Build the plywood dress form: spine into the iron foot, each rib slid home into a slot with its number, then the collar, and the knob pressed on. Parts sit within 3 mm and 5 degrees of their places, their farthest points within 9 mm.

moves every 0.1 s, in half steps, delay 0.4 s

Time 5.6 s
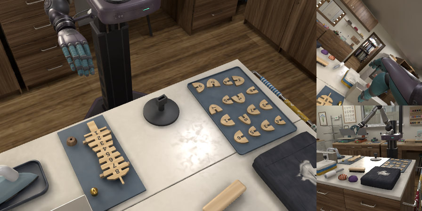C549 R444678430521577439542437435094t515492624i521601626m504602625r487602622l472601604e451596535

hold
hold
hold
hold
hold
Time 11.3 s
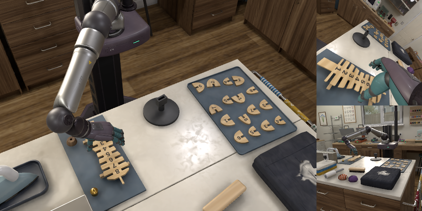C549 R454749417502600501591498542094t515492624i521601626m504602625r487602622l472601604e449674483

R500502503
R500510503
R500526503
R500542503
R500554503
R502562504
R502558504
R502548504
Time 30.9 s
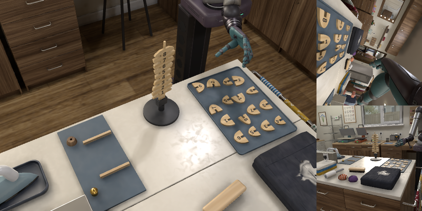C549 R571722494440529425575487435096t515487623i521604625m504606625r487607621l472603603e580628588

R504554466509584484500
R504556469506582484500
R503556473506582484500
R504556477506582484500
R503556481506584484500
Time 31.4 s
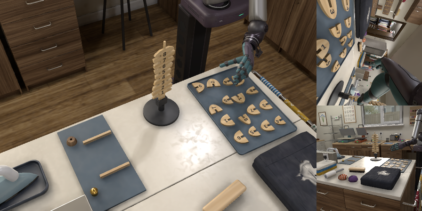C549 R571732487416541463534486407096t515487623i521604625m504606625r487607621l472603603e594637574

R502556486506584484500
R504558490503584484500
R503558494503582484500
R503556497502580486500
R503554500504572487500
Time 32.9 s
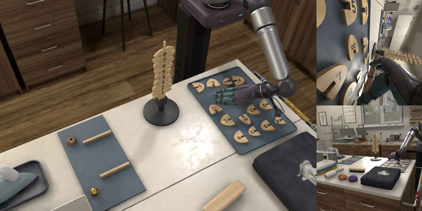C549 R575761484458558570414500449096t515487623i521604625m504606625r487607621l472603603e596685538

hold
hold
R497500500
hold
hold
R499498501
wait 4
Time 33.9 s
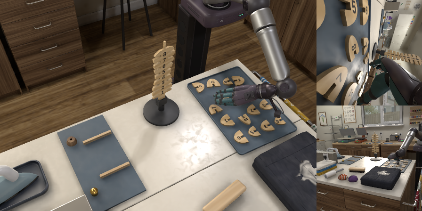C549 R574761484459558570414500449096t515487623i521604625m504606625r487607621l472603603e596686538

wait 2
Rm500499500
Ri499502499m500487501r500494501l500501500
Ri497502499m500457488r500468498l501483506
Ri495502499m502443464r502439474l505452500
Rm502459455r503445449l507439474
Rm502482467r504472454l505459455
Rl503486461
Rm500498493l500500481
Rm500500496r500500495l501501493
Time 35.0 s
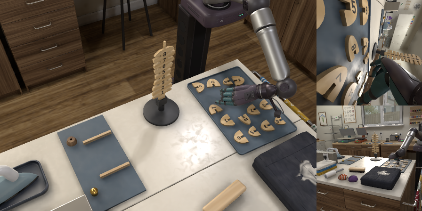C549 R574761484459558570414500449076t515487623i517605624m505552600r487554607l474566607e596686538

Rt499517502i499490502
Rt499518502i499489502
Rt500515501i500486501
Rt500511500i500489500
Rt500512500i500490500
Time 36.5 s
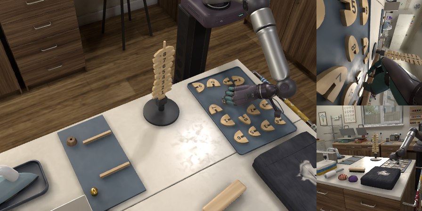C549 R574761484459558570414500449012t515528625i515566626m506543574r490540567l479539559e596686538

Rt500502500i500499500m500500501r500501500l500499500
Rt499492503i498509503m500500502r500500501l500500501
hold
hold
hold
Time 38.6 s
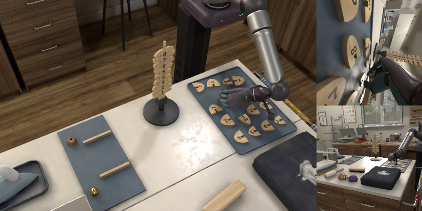C549 R569764483459558570414500449006t515532624i516562625m506544574r490540566l479539559e593686537

hold
R509492505499498499500t500493501i500507500
R522488512497498497500t500481501i500518500e516482509
R549482520497494495500t500475500i500525500
R572482527497494495500
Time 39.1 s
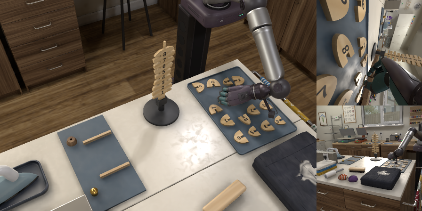C549 R568761483459558570414500449006t515532624i515562625m506544574r490540566l479539559e593685537

R588490531500498497500
R588504531501502501500
R568518523503504503500
R545524516503504503500
R520522510
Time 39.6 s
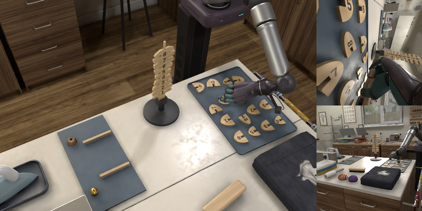C549 R574759485458560568415501447041t515509625i515586626m506544574r490540566l479539559e595680539

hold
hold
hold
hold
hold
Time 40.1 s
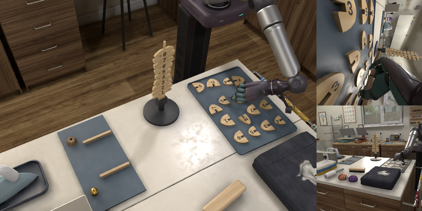C549 R587762489459559569414501448046t516505624i515588625m506544574r490540566l479539559e601684540

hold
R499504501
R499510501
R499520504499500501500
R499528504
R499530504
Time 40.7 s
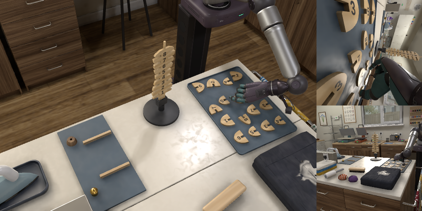C549 R587763489459559570414501449046t516505624i515588625m506544574r490540566l479539559e601685540

R497526503
R499516501
hold
hold
hold
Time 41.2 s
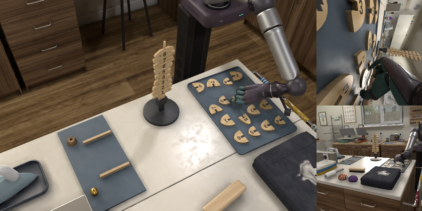C549 R587766489458559569414500449046t516505624i515588625m506544574r490540566l479539559e602687539

Rt502506500i501495500
hold
Rt502506500
Rt502506500i501495500
Ri501494500
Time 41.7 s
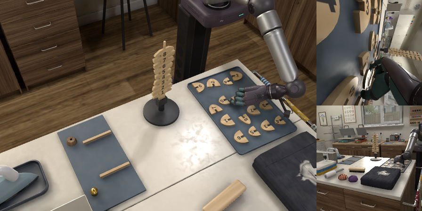C549 R587768489458559569414500449046t513505624i514588625m506544574r490540566l479539559e602689539

hold
Rt502504500i501494500
Rt502504501
Rt502504501i501494501
Rt503502500i502496500
Rt503507500i502492500m500500498r500501498l500500499
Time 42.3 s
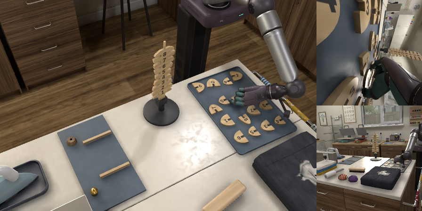C549 R587768489458559569414499449037t513511624i514584625m506544574r490540566l479539559e602689539

Rt503511499i502488499m500500497r500500497l501500497
Rm500500497r500500497
Rt503512499i502487499m500500497r500500497l501500497
Rm500500497r500500497
Rm500500497r500500497l500500498
hold
Rm500500497r500500497l500500498
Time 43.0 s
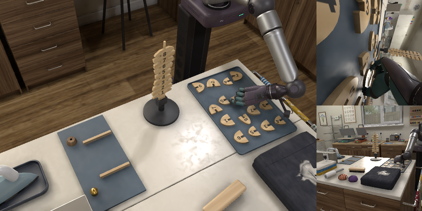C549 R587768489458559569414499449034t513514624i514581625m506544572r490540563l479539557e602689539

hold
R499498504m500500497r499501498l500501498
R499488504
R500470503500498500500m500501498l500501499
R501450499497490500500m500501498r500501499l500501499
R507426493494478500500e516430530
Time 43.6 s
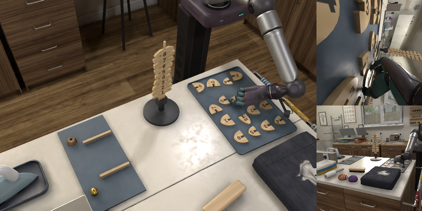C549 R587768489458559569414499449034t513514624i514581625m506544566r491540558l479539553e602689539

R515410489492460503500e521406546
R520394486488444505500t500512499r500502499l500501500
R526386486483430507500
R525380487481424507500
R526378491479420508500
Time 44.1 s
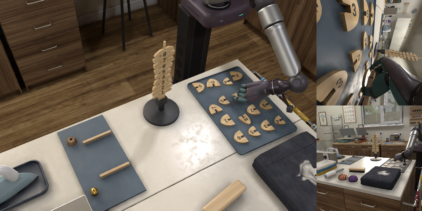C549 R587761489454560566418499443034t515514625i515581625m506545563r490541556l478541551e602683540

R527380497478418510500
R526382501476418508500
R525384509475418507500
R522386512473420506500
R521388519472420504500
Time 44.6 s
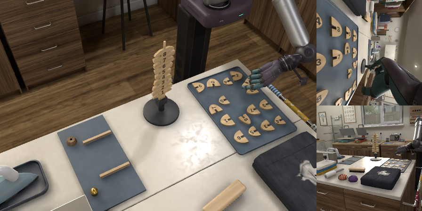C549 R591739484428562531451487414034t514514625i515581625m506545563r490543556l478542551e605659555

R520390523469422505500
R517392529468422503500
R517394534465424501500
R516396539464424498500
R515400543461426495500
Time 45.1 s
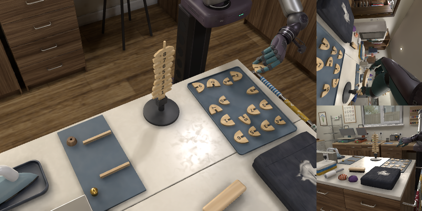C549 R595717483422559479503470405034t514514625i515581625m506545563r490543556l478542551e598637577

R514402550460426494500
R513404555456428492500
R513408560454430488500
R513412566451432486500
R515420567454438483500
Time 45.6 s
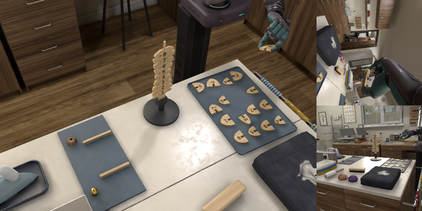C549 R600696488445548432545448427034t514514625i515581625m506545563r490543556l478542551e584625600

R516430566457444483500
R514444556465456485500
R511458542474468487500t499512498
R506474527482480490500
R504484514
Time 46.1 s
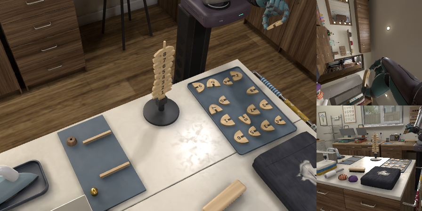C549 R603678498484525404563428471034t514514625i515581625m506545563r490543556l478542551e575622615

hold
R499496501497498500500
hold
Rt502512499
hold
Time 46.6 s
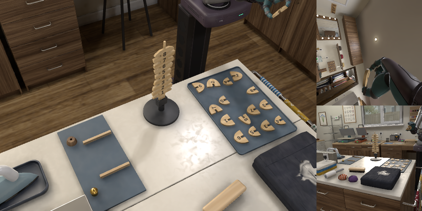C549 R606671504503511401561421493034t513514624i515581626m506545563r490543556l478542551e575622617

B500498500
B500494500
B500489500
B500483500
B500476500
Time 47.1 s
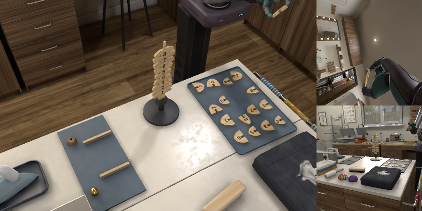C549 R606671504504510401561421494034t513514624i515581626m506545563r490543556l478542551e575622617

B500470501
B500465501
B500460501
B501455500
B501450500
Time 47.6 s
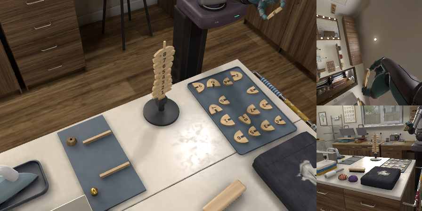C549 R599671501503510401562421494034t513514624i515581626m506545563r490543556l478542551e569622614

R497500500 B500445501
B500441501
B500437501
B500434501
B500431501
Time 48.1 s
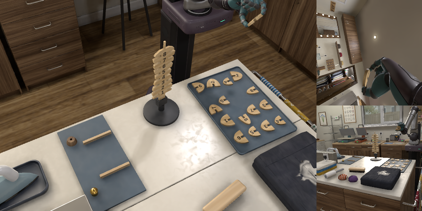C549 R582671491504510401561421494034t513514624i515581626m506545563r490543556l478542551e550622603

B501429501
B501426501
B500425501
B500423501
B500423501
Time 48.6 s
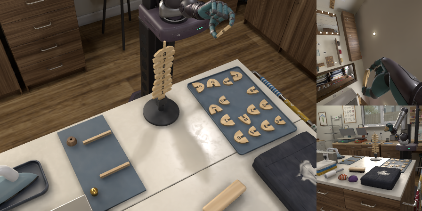C549 R550671474504510401562421494034t513514624i515581626m506545563r490543556l478542551e521622588

B501423501
B501424501
B501424501
B500425501
B500427501
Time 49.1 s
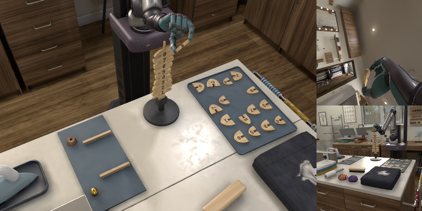C549 R515671455504510401561421495034t513514624i515581626m506545563r490543556l478542551e486622569

B500430501
B500432500
B500435500
B500439501
B501443501
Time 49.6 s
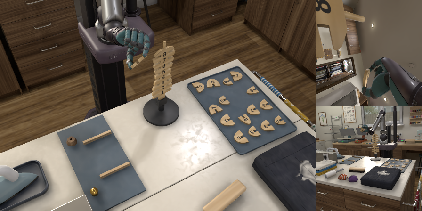C549 R482671436505510401561421495034t513514624i515581626m506545563r490543556l478542551e452622550

Rt503512499 B501447501
B500452501
B500457501
B500462500
Rt500512499 B500467500
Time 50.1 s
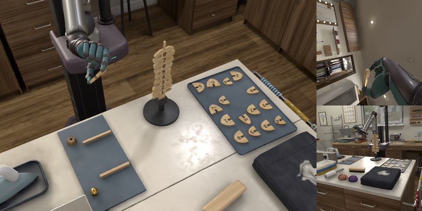C549 R456671422505510401561421495034t513514624i515581626m506545563r490543556l478542551e423622533

B500473500
B500479501
B500485500
B500491500
hold
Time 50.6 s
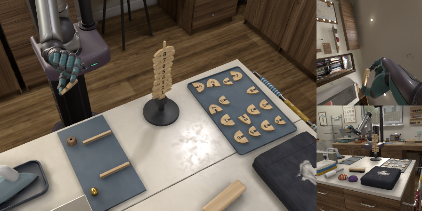C549 R436671410505510401561421495034t515514624i515581626m506545563r490543556l478542551e404622523

hold
hold
hold
Rt499512499
hold
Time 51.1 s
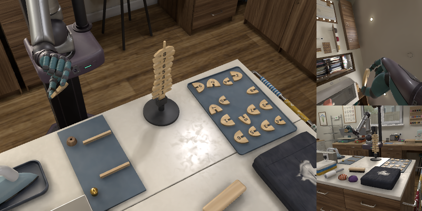C549 R431671407505510401561421495034t515514624i515581626m506545563r490543556l478542551e398622519

hold
R503504503501496501500
R507512507504490504500
R519526512509478511500
R529540518512466516500
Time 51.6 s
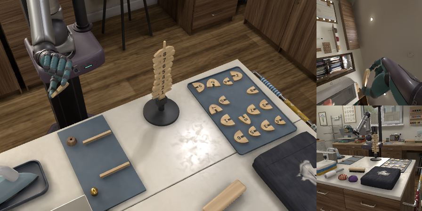C549 R431671408505510401562421495034t514514625i515581626m506545563r490543556l478542551e398622519

R541554523517452523500
R548566530517440529500
R551574533517432534500
R553580537515428537500
R552580538511426539500
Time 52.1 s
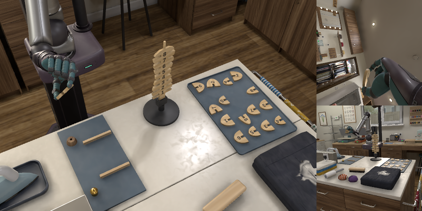C549 R435675409516515402566425499034t513514625i515581626m506545563r490543556l478542551e398622519

R550580540506424538500
R547578540502422537500
R547576540499420534500
R545574540493420532500
R546572541490420529500
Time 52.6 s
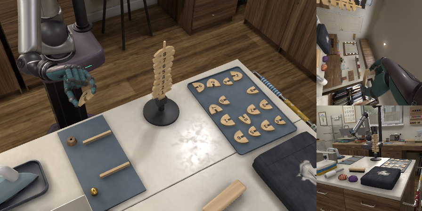C549 R447689416551531420576441525034t513514625i515581626m506545563r490543556l478542551e399623510

R543570542486420528500t502512499
R543570542484420526500
R542568543483420522500
R543566544480420520500
R542564546478420515500
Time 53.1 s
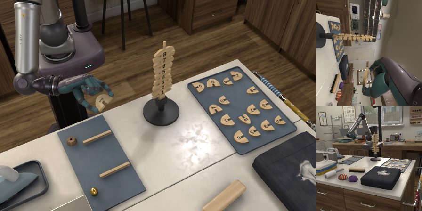C549 R457704425576544452564458564034t513514625i515581626m506545563r490543556l478542551e402627492

R544562547478418513500
R542562549478418510500
R542562549478418507500
R545560551478418504500
R547558553477418501500
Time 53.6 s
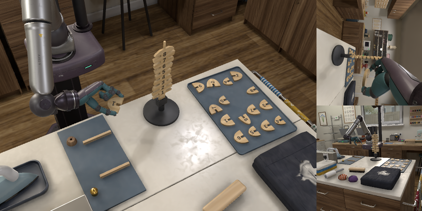C549 R466717434585551489527475593034t514514625i515581626m506545563r490543556l478542551e409635478

R551556560480420498500
R554554562481422497500
R560548565484428494500
R560540562487440494500
R552528552491456495500
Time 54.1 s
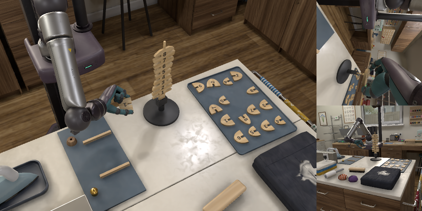C549 R475729445579556527474490596034t514514625i515581626m506545563r490543556l478542551e420644469

R540516539
R524508524
R512502514
R503500505500498500500
hold
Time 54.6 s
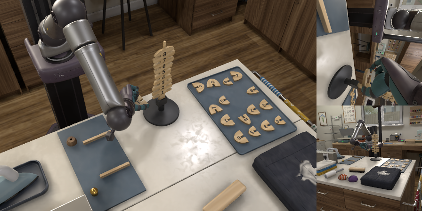C549 R485738457564557552437499578034t514514625i515581626m506545563r490543556l478542551e432651467

hold
Rt500512498
hold
R503498503
R507498507
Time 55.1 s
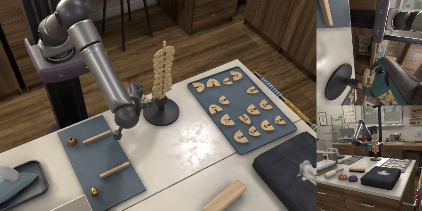C549 R488739459562557554435500576034t514514625i515581626m506545563r490543556l478542551e435652467

R515498511
R519500512
R521500513
R518500513
R513498512
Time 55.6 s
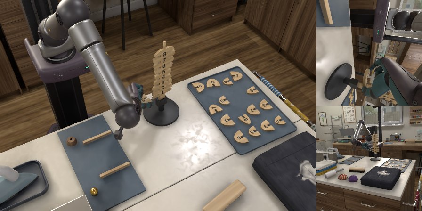C549 R489739460562557554434500575034t514514624i515581626m506545563r490543556l478542551e435652467

R509496511499500501500
R505496507
hold
hold
hold
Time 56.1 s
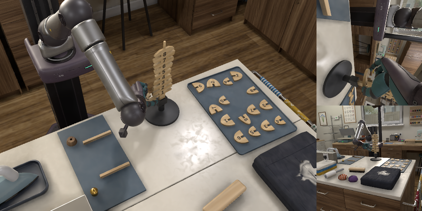C549 R493739462562557554434500576034t514514624i515581626m506545563r490543556l478542551e437653468

hold
R500498503
R502498504
hold
hold
